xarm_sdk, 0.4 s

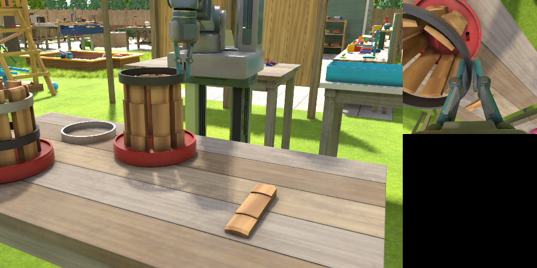R 630 197 219, 2 -3 -100, -69 72 -4, 6. Base. Camera 1505 651 372, -86 -39 -32, -42 91 0
arm.set_servo_cartesian([629.8, 197.5, 219.0, -177.9, -0.1, -136.0])
arm.set_gripper_position(57)
base.move(0.0, 0.0, 0.0)

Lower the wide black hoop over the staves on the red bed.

arm.set_servo_cartesian([630.0, 197.5, 175.3, -177.0, 0.2, -136.1])
arm.set_gripper_position(1)
base.move(0.0, 0.2, 0.0)
